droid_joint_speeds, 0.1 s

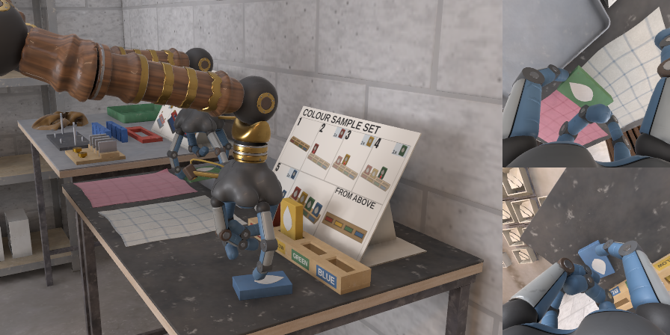R joints 70 62 -99 78 63 -82 2, 629 -541 73, -9 -2 -100, 98 20 -9, 0, tips 0 20 149, 37 0 179, 0 -23 109, -60 0 179. L joints -67 54 89 82 -54 -86 91, 671 6 94, 0 0 -100, 30 -95 0, 94, tips 0 139 161, 57 0 180, 0 26 113, -57 0 180. Torso joints 512. Base. Camera 374 -1431 487, 28 92 -26, 96 -30 -1

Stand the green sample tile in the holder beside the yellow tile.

[0.00, 0.00, 0.00, -0.01, 0.00, 0.00, 0.00, 1.00, 0.000, -0.010, 0.017, 0.000, 0.000, 0.000, 0.000, 0.000, 0.000, 0.000, 0.000, 0.000, -0.27, 0.05, -0.01, -0.22, -0.11, 0.15, 0.40, 0.52, 0.000, 0.000, 0.000, 0.000, 0.000, 0.000, 0.000, 0.000, 0.000, 0.000, 0.000, 0.000, 0.004, 0.000, 0.000, 0.00]
